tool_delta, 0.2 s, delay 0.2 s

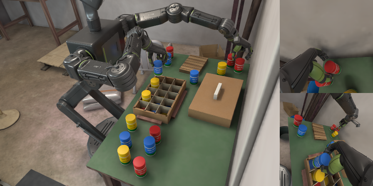R 28 665 1019, 1 100 -1, 94 -1 33, 40, tips 15 17 124, 24 72 126, 7 72 126, -10 42 56, -22 42 51. L 493 731 1095, 0 100 0, -100 0 -8, 58, tips 15 -10 124, 24 -83 125, 6 -84 125, -10 -40 66, -21 -39 59. Base. Camera 821, -7 65 76, 99 10 0

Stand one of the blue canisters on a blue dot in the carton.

R500500545500500500485t502518497i499490498m500490497r500501500l501500500 L500500518500500500501t500500500i500500500m500500500r500500500l500500499 B500500500
